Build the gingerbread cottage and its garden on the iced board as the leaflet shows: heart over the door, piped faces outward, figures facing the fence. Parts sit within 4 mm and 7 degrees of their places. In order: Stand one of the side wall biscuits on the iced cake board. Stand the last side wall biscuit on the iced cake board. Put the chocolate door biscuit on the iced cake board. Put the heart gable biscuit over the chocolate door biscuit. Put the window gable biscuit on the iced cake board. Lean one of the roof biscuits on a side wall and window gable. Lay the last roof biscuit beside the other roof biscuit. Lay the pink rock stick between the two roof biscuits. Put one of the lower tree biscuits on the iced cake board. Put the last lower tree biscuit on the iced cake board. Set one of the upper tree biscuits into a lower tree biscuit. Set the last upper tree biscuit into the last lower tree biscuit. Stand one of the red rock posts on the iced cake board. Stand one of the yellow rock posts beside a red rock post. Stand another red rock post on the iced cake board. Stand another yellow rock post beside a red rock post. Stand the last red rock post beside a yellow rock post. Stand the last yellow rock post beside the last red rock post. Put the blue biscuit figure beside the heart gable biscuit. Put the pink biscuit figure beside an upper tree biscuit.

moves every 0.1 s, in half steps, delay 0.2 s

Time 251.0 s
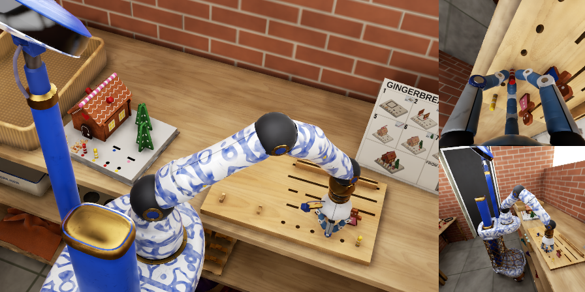C545 R591838502500600499535501594012t500487647i512507647m487507647e536719479

Rt500505497i493496496m507496496
Rt500509494i488493492m512493492
Rt500512493i485491490m515491490
R500496500t500511494i486492491
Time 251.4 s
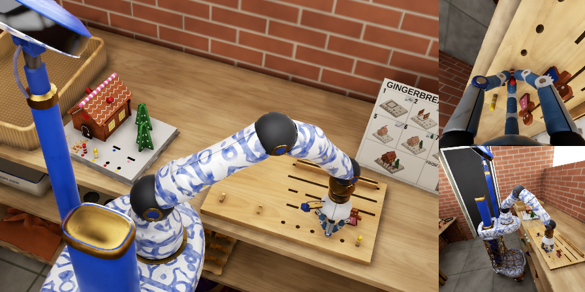C545 R591838502500600499535501594008t500489647i511506647m489506647e536719479

R500488500
R500478500
R497472500m514493492
R489466504
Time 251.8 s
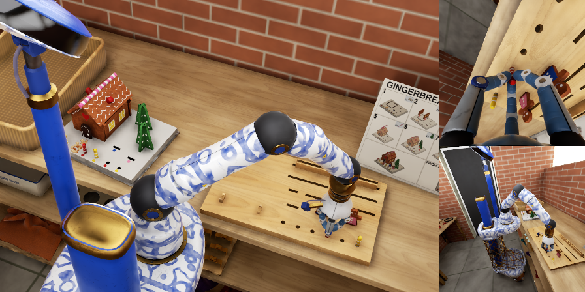C545 R591836502500600499535501594006t500490646i510506646m489506646e536718479

R474462510e475470495
R451464519e466460501
R425470529e456454510
R409476536
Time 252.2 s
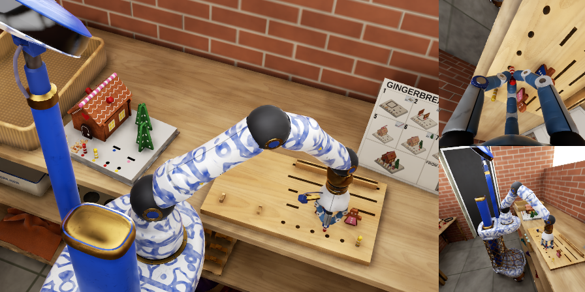C545 R587829503501600499535500594006t500490646i510506646m490506647e532713478

R402482539499502502500
R399488539499504502500
R396494539
R396496539500502503500
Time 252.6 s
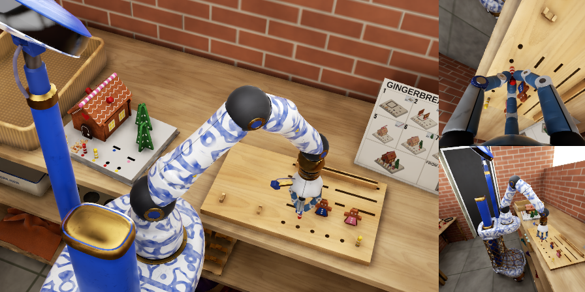C545 R567824512501600499536500593006t500490646i510506646m490506647e521703482

R399496539500504503500
R398496540
R395498541499502502500
R398498540500502500500
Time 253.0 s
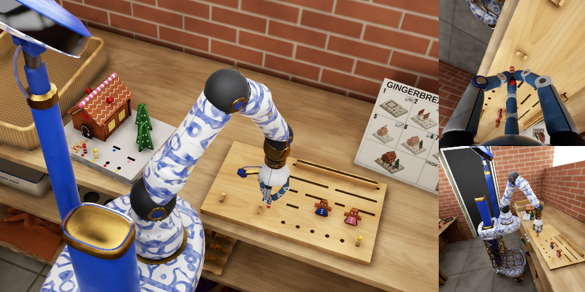C545 R544823521501600499538500593006t500490646i510506646m490506647e509696487

R399498539502504501500
R399498539
R398498540500502503500
R398498540499502502500
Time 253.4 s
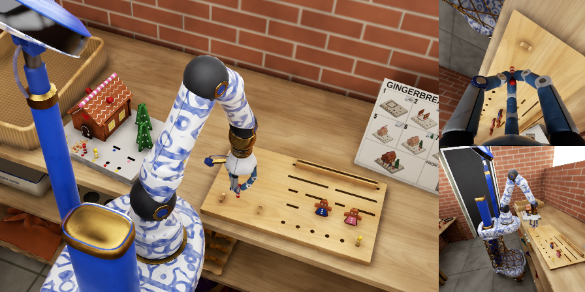C545 R522823530501600500540500592006t500490646i510506646m490506647e498692492

R400496540500504500500
R400496540t500510495i485493492
R399498542502502501500
R396498542500504503500
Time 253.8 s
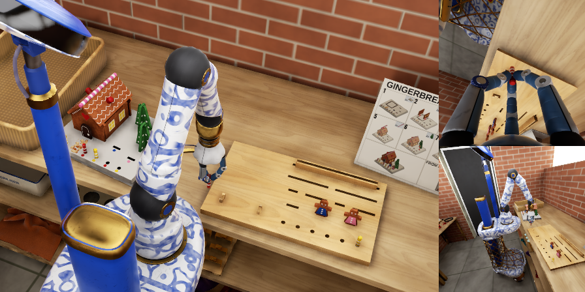C545 R499822539502600499542500591006t500490646i510506646m490506647e488690497

R396498542e476506527
R399498542502502501500e476508529
R399498542502502501500
R396496542502504501500
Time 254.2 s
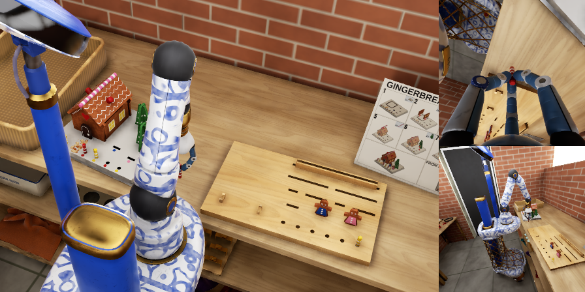C545 R477822548501600499544500590006t500490646i510506647m490506647e481691503

R396498542
R396498542502502501500
R399500542
R398504540502502501500
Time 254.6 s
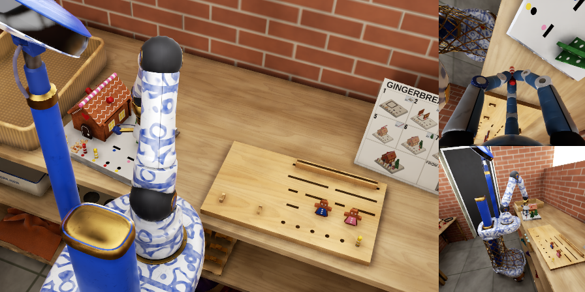C545 R454821557501600500546500589006t500490646i510506647m490506647e473693510

R399508542502504501500
R403514540
R415522534
R435530527
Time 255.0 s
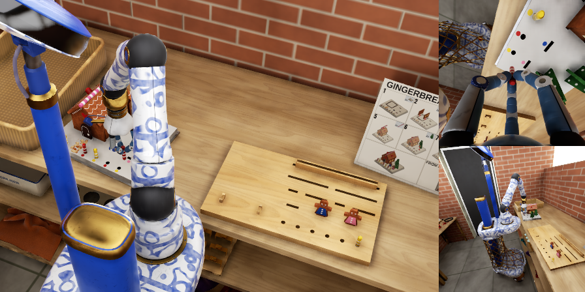C545 R432822566501600500548500588006t500490646i510506647m490506647e463698520

R461536517
R484528507
R496512502
hold
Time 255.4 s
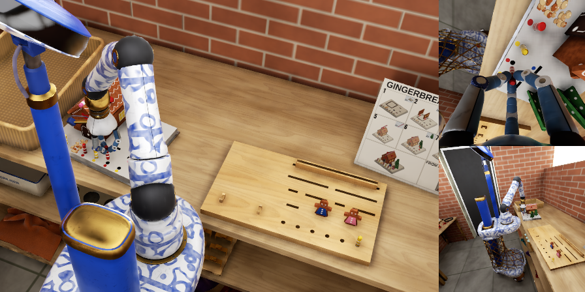C545 R420829571501600500548500588006t500490646i510506647m490506647e455706528

hold
R500500500
R501502498503502503500
R501506496506502502500
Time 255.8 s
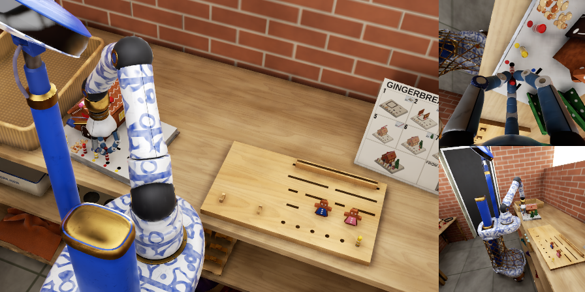C545 R420830571501600500548499588006t500490646i510506647m490506647e454707529

R501508496507502501500
R500512497504500501500
R500514500i485494491m515493492
R500512500
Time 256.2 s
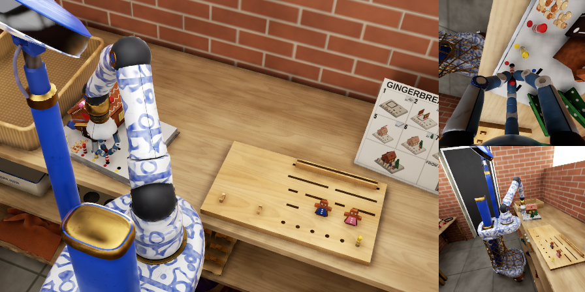C545 R420831570500600504549497587006t500490646i510506647m490506647e453706528

R500510500
R500510500
R500508500
hold
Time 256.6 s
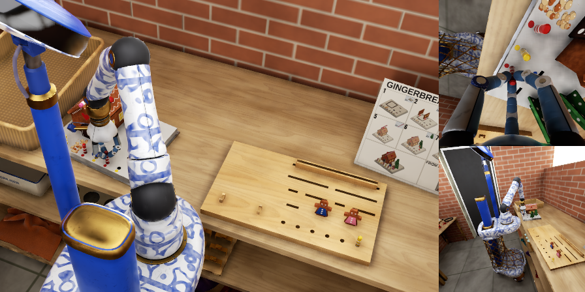C545 R419834570499600504549497587007t500490646i510506646m489506647e452707529

hold
hold
R500506500
R500512500
R500512500
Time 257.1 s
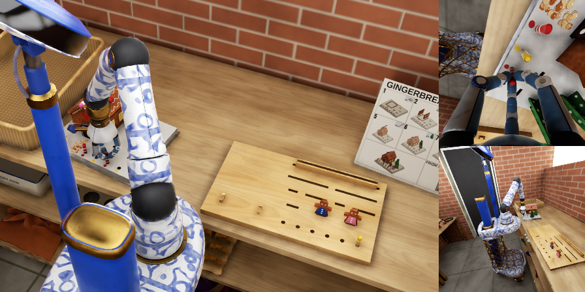C545 R419835570499600504549497587007t500490646i510506646m489506647e452708529

R500510500t500507497i489495494m512495494
R500506500t500502499i496498498m504498498
Rt500499500i501500500m499500500
Rt500499500i501501500m499501500
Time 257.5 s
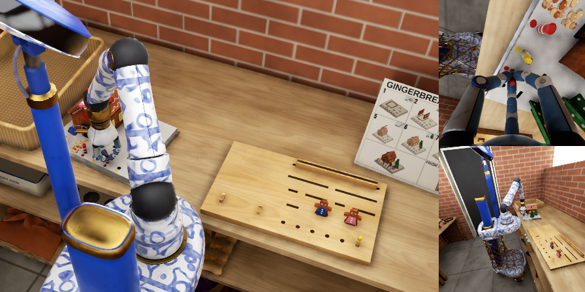C545 R419838570499600504549497587007t500490646i510506646m489506647e451710531

Rt500498500i501501500m498501500
Rt500498500i502501500m498501500
Rt500494500i505503500m495503500
Rt500494500
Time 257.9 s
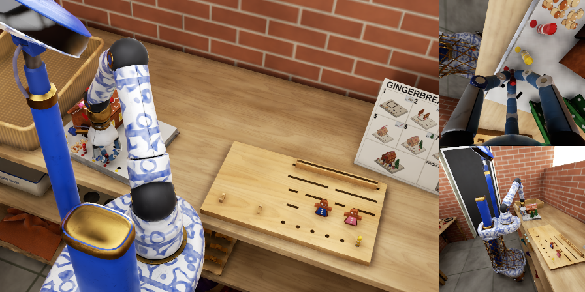C545 R419838571499600504549497587011t500489646i512507647m488507647e451710531

Rt500495500i503502500m497502500
hold
hold
R500492500t500499500
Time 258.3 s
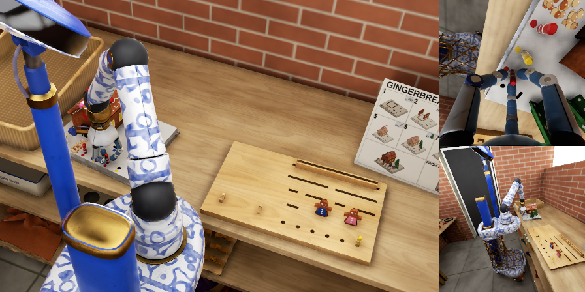C545 R419838570499600504549497587021t500482646i516510647m483510647e451710531

R501480498
R501470498
R504464498t500498500i502501500m499501500e519482487
R519460495
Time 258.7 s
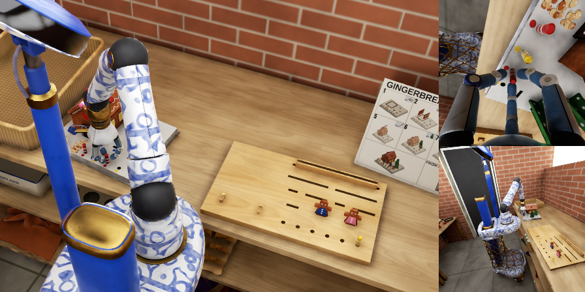C545 R420836570499600504549496587022t500481646i516510647m483510647e452708530

R540458486
R565462473i501500500
R587472465
R597482463498498499500
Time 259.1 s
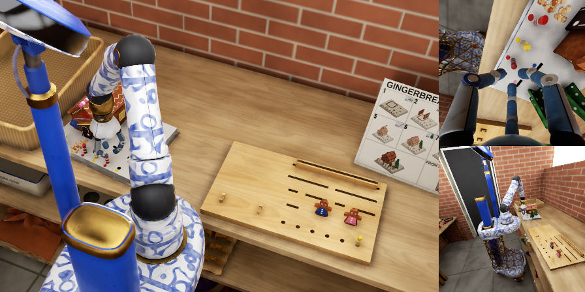C545 R424828569499600505549496587025t500479647i518511647m482511647e457703525

R601488461
R600492460497498500500
R601496461497498500500
R604498461498496499500
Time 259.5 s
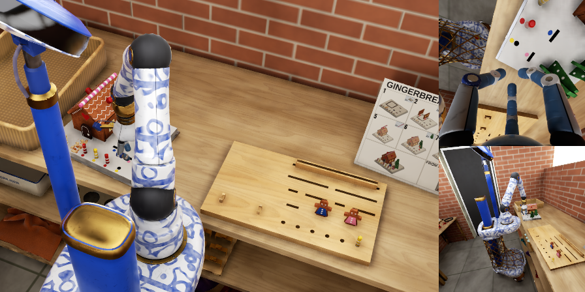C545 R444823561499600505548496588026t500479646i518511647m482511647e467695515

R602498460
R600498460498498499500
R601498461498498499500
R601498461498498499500
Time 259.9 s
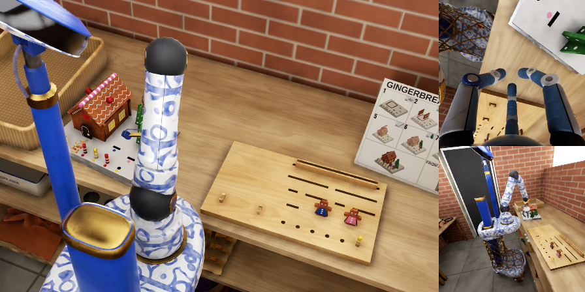C545 R466822552499600504546497589026t500479646i518511647m482511647e477691506

R601498461498498499500
R600498463498496499500
R601498461
R601498461498498499500e540504470
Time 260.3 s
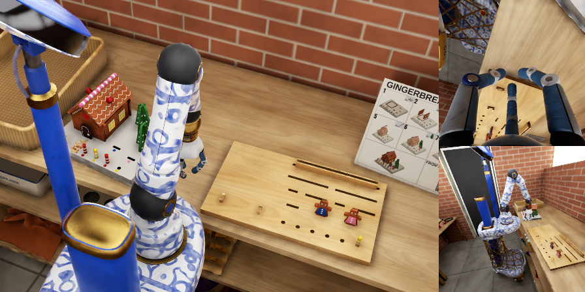C545 R488822543499600504544497590026t500479646i518511647m482511647e485690499

R601498461498498499500e543506473
R603498462498498499500
R601498464498496499500
R601498464
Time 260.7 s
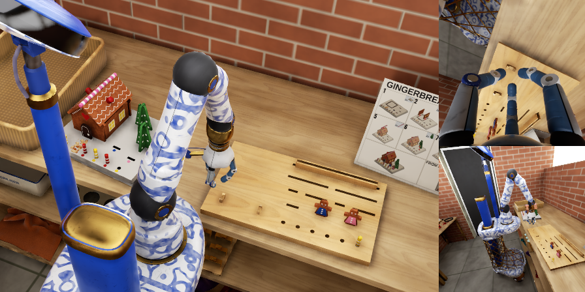C545 R511822534499600503542498591026t500479646i518511647m482511647e494690492

R601498461
R603498462500498497500
R603498462500496497500
R603498462
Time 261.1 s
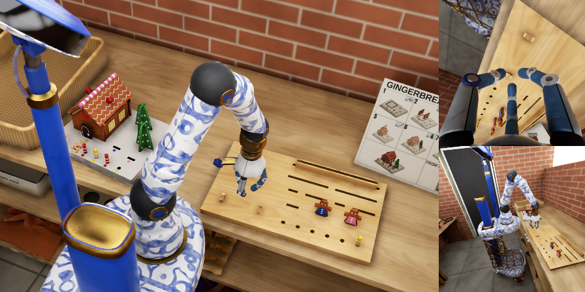C545 R533821525498600503540498591026t500479646i518511647m482511647e503693487

R603498462498498499500
R604500461498498499500
R603500462e549532475
R601498461500498497500e547534474
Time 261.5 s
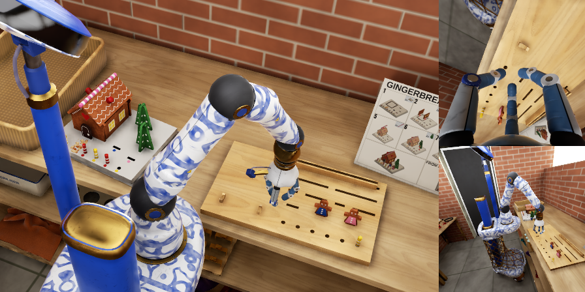C545 R555821517499600502538499592026t500479646i518511647m482511647e513697483

R601498461500496497500e546536478
R601502461e548542482
R601504464498498499500e549548484
R601508464
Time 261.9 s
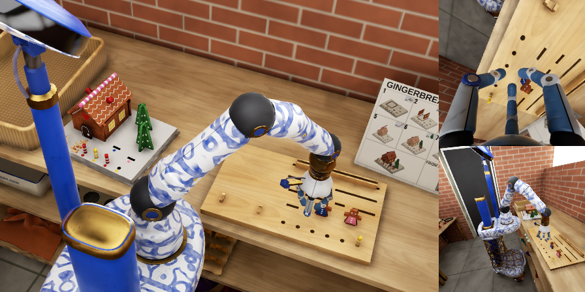C545 R578821508499600502536499593026t500479646i518511647m482511647e524705477

R600512463500498497500
R592520466
R578528471
R551534482
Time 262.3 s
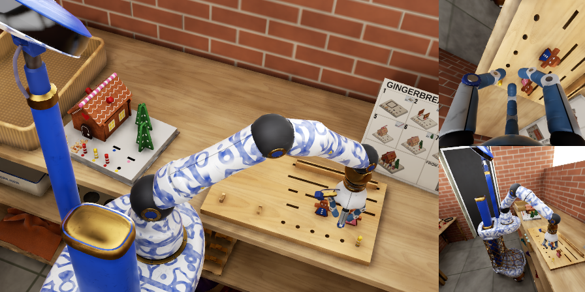C545 R599822499499600501535500594026t500479646i518511647m482511647e535717474

R528534491
R510522498
R502508501
hold
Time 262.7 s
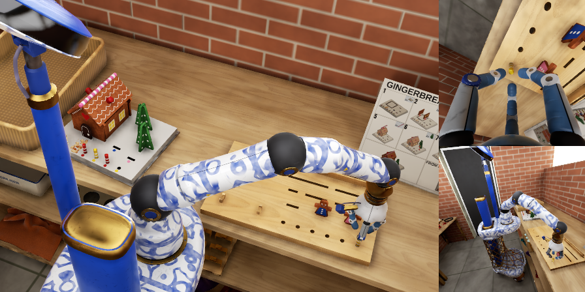C545 R611829494499600501534500594026t500479646i518511647m482511647e543729473

hold
hold
hold
R500510500
R498520499498500499500
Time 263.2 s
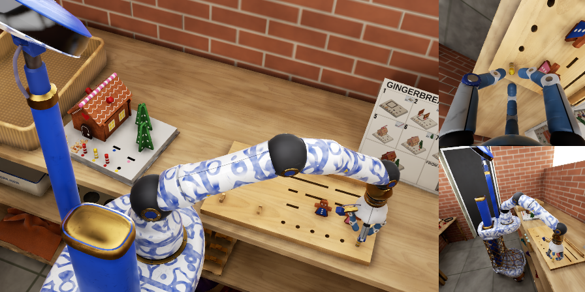C545 R612830494500600501534499594026t500479646i518511647m482511647e543729473

R498528499
R500528500
R500522500
R500516500
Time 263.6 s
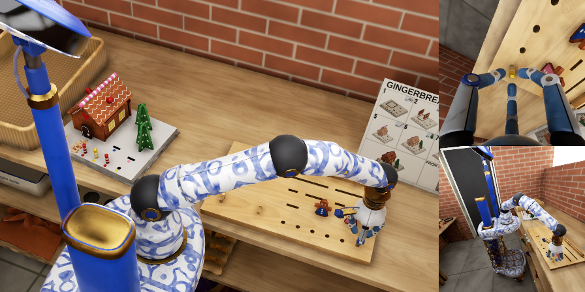C545 R612834494500600500534500594026t500479646i518511647m482511647e544731474

hold
R500502500
Rt500503500i497498500m503498500
Rt500505500i495497500m505497500
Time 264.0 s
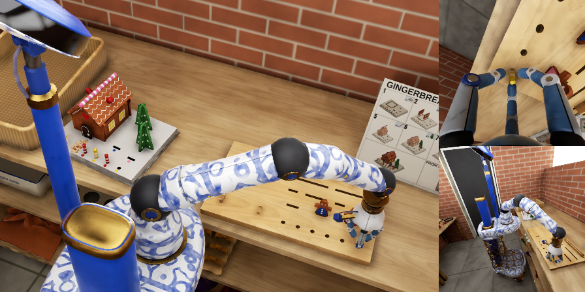C545 R612838494500600500534500594026t500479646i518511647m482511647e545733474

hold
Rt500505500i495497499m505496499
Rt500505500i495497499m505496499
Rt500505500i495497500m505497500
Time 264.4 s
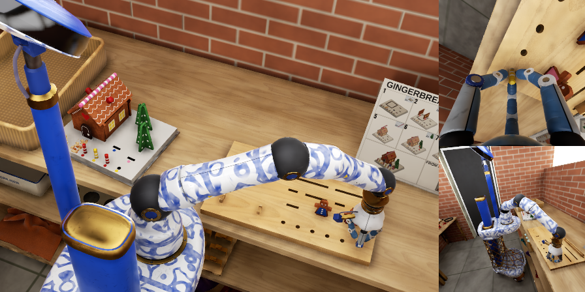C545 R612838494500600500534500594016t500484646i514508647m486508647e545733474

Rt500505500i496498500m505498500
Rt500502499i497498498m504498498
Rt500506496i492495494m509495494
Rt500510494i487492491m513492490
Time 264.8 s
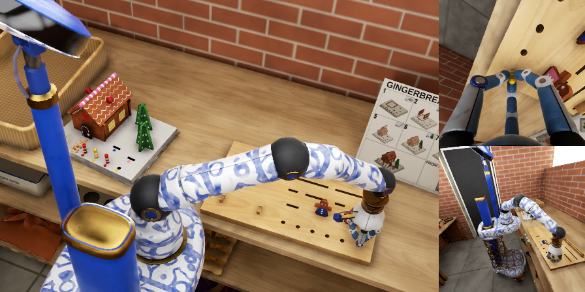C545 R612838494500600500534500594009t500488647i511507648m490506648e545733474

R500498500
R500490500m512493492
R500482500
R500476500
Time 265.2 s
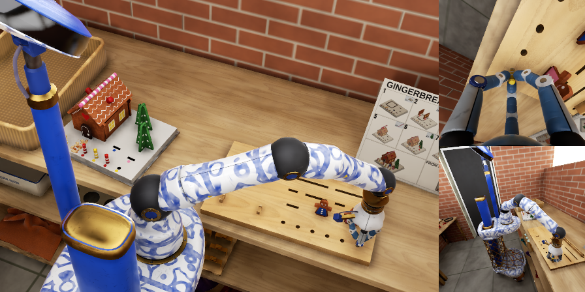C545 R612838494500600500534500594007t500488646i511506646m491505646e545733474

R496470502
R481464508
R463462514
R437466524
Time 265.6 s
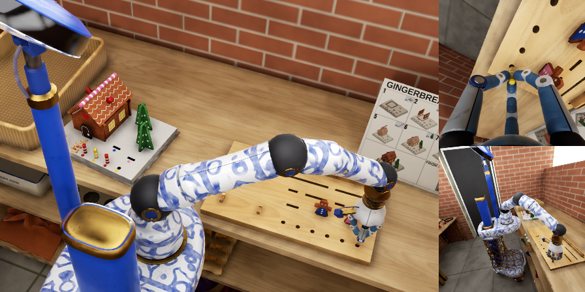C545 R611832494500600500534500594007t500488646i511506646m491505646e543730474

R415472532
R403480537499502502500
R399486539
R396490539500502503500
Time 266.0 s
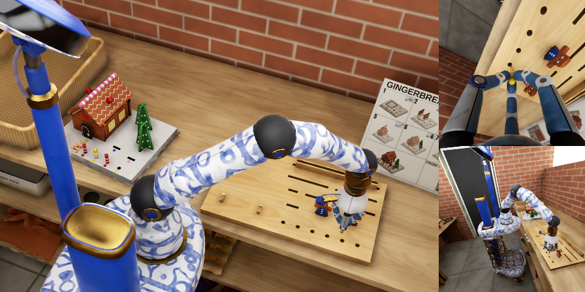C545 R596825500501600500535499594007t500488646i511506646m491505646e535717475

R397494538500502503500e453456513
R396496539500504503500e455460515
R396496539e452464521
R396496539499502502500e451466522
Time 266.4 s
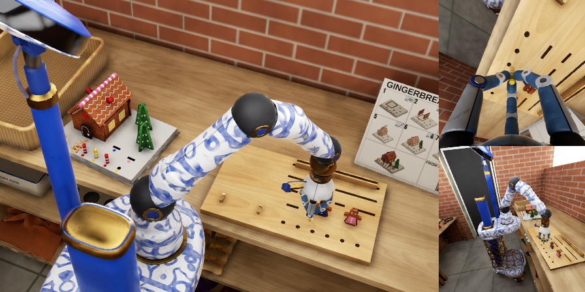C545 R574823509501600500537500593007t500488646i511506646m491505646e524705479

R396498539499502502500
R396498539500502503500
R396498539500502503500
R397498538499504502500t500510495m511494494
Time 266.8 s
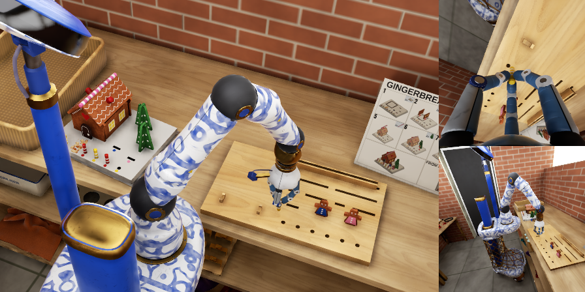C545 R551823517501600500538500592007t500488646i511506646m491505646e513698484

R397498538
R396498539502502501500
R398496540502502501500
R399496539499504502500
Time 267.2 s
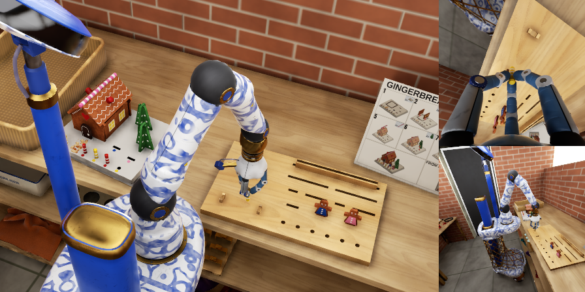C545 R529822526501600500540500591007t500488646i510506646m491505646e502693489

R399498539
R398498540500502503500
R398498540502502501500
R399498539502502501500
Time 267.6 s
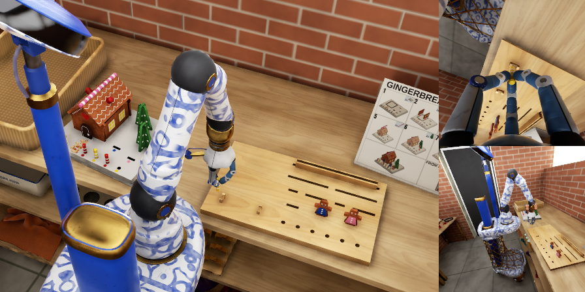C545 R506822535501600499543500590007t500488646i510506646m491505646e491690494

R398498540502502501500
R399498542500504503500
R398498540
R399498542502502501500
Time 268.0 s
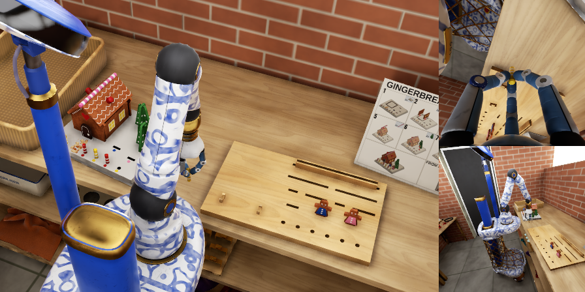C545 R484821544501600500544499590007t500488646i510506646m491505646e483690499

R398498540502502501500e474512535
R396500542
R399502542502502501500
R398504540500504500500
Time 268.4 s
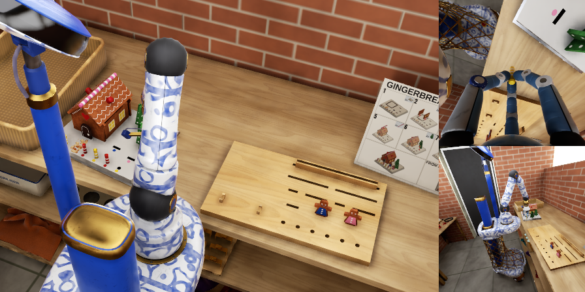C545 R461821553501600500546500589007t500488646i510506646m491505646e476691507

R399510539
R409518536
R424526531
R448532520
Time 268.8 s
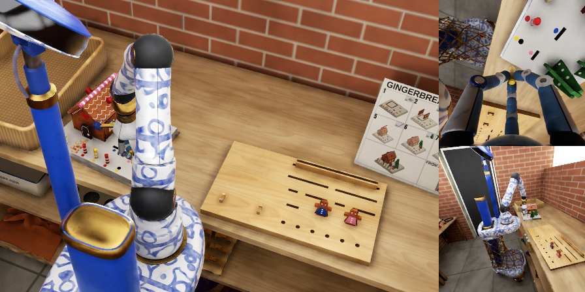C545 R439823561501600499548500588007t500488646i510506646m491505646e467696517

R473534511
R491522505
hold
R500500500502500501500
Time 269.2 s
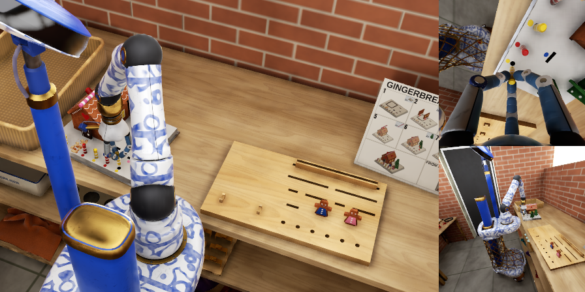C545 R430830565501600499548500588007t500488646i510506646m491505646e460703525

hold
hold
R503504500499502504500
R506508499498502506500
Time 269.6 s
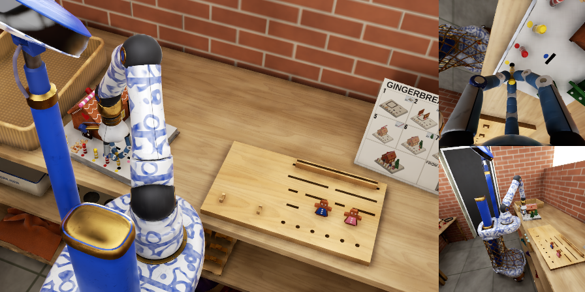C545 R429830565500600500548500588007t500488646i510506646m491505646e460703526

R503512500499502504500
R500514500
R500514500499500502500
R501512498
